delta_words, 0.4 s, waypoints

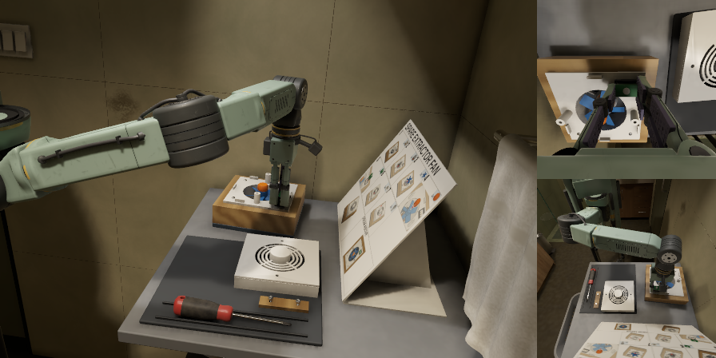R 58 431 935, 1 100 0, -21 0 -98, 31. Base. Camera 522, 3 39 92, 100 -7 0

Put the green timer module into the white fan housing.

R down 18 away 1 tipaway 0 close 12 B500500500
